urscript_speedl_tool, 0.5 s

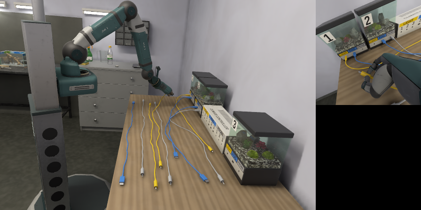R 98 417 1347, 18 58 79, 82 35 -45, 0, tips 18 35 106, 19 56 108, 6 45 63. Base. Camera 491, 3 35 94, 100 -8 0

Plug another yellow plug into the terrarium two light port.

speedl(in_tool([0.044, 0.172, -0.027, -0.19, 0.34, 1.05]), a=5)
rq_move(255)
set_thumb([0.004, 0.013, -0.010])
set_index([0.003, -0.011, -0.012])
set_middle([0.000, 0.000, 0.000])
set_base([0.000, 0.000, 0.000])
